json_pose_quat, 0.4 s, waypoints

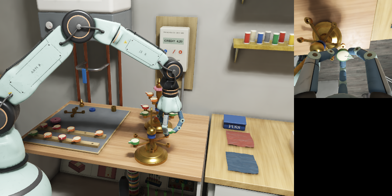R 269 -504 145, 0 0 -100, -60 -80 0, 30, tips 0 -23 146, 20 11 146, -19 10 146. Base. Camera -695 -660 676, 90 23 -38, 25 -97 0
{"arm": {"position": [0.269, -0.504, 0.145], "rotation": [0.001, 0.949, -0.315, 0.000], "gripper": 0.030, "thumb": [0.000, -0.023, 0.146], "index": [0.020, 0.011, 0.146], "middle": [-0.019, 0.010, 0.146]}, "base": [0.000, 0.000, 0.000]}

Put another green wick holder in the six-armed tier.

{"arm": {"position": [0.265, -0.503, 0.143], "rotation": [0.004, 0.949, -0.314, -0.001], "gripper": 0.015, "thumb": [0.000, -0.011, 0.142], "index": [0.004, 0.003, 0.139], "middle": [-0.003, 0.002, 0.138]}}
